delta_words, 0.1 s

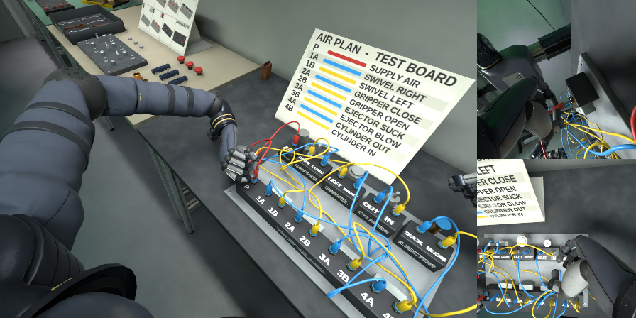R 370 344 236, -76 63 16, 64 71 27, 7, tips 17 32 107, 18 63 107, 7 44 74, -10 40 66, -22 39 60. L 47 450 343, 84 31 -44, 47 -1 88, 1, tips 17 -34 106, 19 -56 108, 6 -45 63, -10 -43 56, -22 -42 51. Base. Head 26 49. Camera 528, 0 75 66, 100 0 0

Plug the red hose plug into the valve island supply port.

R right 0t500500500i500500500m500500500r500500500l500500500 L left 2 down 3 away 1 tipaway 0 close 1t500493497i502508495m500500500r500500500l500500500 B500500500
